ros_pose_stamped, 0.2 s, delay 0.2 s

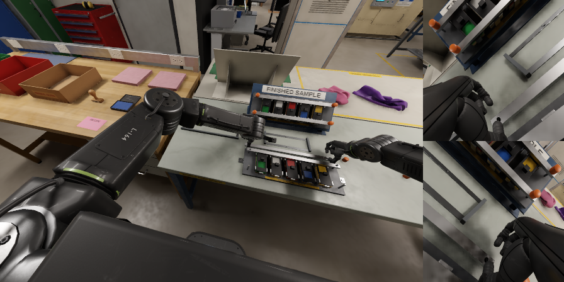R 564 -408 892, -7 0 -100, 100 0 -7, 15, tips 14 20 90, 14 59 91, 5 36 62, -8 34 56, -18 33 50. L 563 -64 892, -8 0 -100, -100 0 8, 16, tips 13 -19 90, 14 -59 91, 5 -37 62, -8 -34 55, -18 -33 50. Base. Camera 129 14 1429, 60 14 -79, 22 -97 0
right_pose: {position: {x: 0.5640, y: -0.4081, z: 0.8919}, orientation: {x: -0.708, y: -0.705, z: 0.027, w: 0.026}}
right_gripper: {position: 0.0155}
right_thumb: {thumb_x: 0.0143, thumb_y: 0.0197, thumb_z: 0.0901}
right_index: {index_x: 0.0142, index_y: 0.0593, index_z: 0.0909}
right_middle: {middle_x: 0.0052, middle_y: 0.0362, middle_z: 0.0624}
right_ring: {ring_x: -0.0084, ring_y: 0.0338, ring_z: 0.0559}
right_little: {little_x: -0.0181, little_y: 0.0330, little_z: 0.0499}
left_pose: {position: {x: 0.5633, y: -0.0640, z: 0.8919}, orientation: {x: 0.706, y: -0.707, z: -0.028, w: 0.029}}
left_gripper: {position: 0.0158}
left_thumb: {thumb_x: 0.0135, thumb_y: -0.0195, thumb_z: 0.0902}
left_index: {index_x: 0.0141, index_y: -0.0591, index_z: 0.0911}
left_middle: {middle_x: 0.0053, middle_y: -0.0366, middle_z: 0.0624}
left_ring: {ring_x: -0.0084, ring_y: -0.0341, ring_z: 0.0550}
left_little: {little_x: -0.0179, little_y: -0.0330, little_z: 0.0501}
base: {forward: 0.0000, left: 0.0000, turn_left: 0.000}

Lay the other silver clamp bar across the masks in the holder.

right_pose: {position: {x: 0.5671, y: -0.4048, z: 0.8790}, orientation: {x: -0.709, y: -0.705, z: 0.018, w: 0.017}}
right_gripper: {position: 0.0161}
right_thumb: {thumb_x: 0.0144, thumb_y: 0.0196, thumb_z: 0.0902}
right_index: {index_x: 0.0142, index_y: 0.0595, index_z: 0.0910}
right_middle: {middle_x: 0.0052, middle_y: 0.0361, middle_z: 0.0624}
right_ring: {ring_x: -0.0084, ring_y: 0.0339, ring_z: 0.0551}
right_little: {little_x: -0.0179, little_y: 0.0330, little_z: 0.0499}
left_pose: {position: {x: 0.5675, y: -0.0676, z: 0.8795}, orientation: {x: 0.706, y: -0.708, z: -0.017, w: 0.018}}
left_gripper: {position: 0.0161}
left_thumb: {thumb_x: 0.0135, thumb_y: -0.0197, thumb_z: 0.0901}
left_index: {index_x: 0.0140, index_y: -0.0594, index_z: 0.0916}
left_middle: {middle_x: 0.0053, middle_y: -0.0366, middle_z: 0.0623}
left_ring: {ring_x: -0.0084, ring_y: -0.0342, ring_z: 0.0547}
left_little: {little_x: -0.0174, little_y: -0.0330, little_z: 0.0493}
base: {forward: 0.0001, left: -0.0002, turn_left: 0.000}
